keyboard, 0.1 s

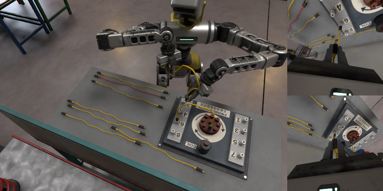R 102 708 647, 13 94 -32, 93 0 37, 15. L 184 763 541, -53 83 -15, 32 3 -95, 15. Base. Camera 1033, -4 80 59, 100 5 0

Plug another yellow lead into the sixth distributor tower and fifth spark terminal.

R> d17 f9 s5 k1 e1 x15 L> d27 f3 s5 i1 l2 x15
